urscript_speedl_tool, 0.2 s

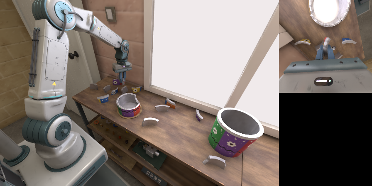R -125 432 722, -8 100 -4, -85 -9 -52, 12. Camera 579, -1 60 80, 100 2 0

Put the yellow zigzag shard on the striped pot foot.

speedl(in_tool([0.200, -0.168, -0.057, 0.04, -0.05, 0.48]), a=5)
rq_move(255)
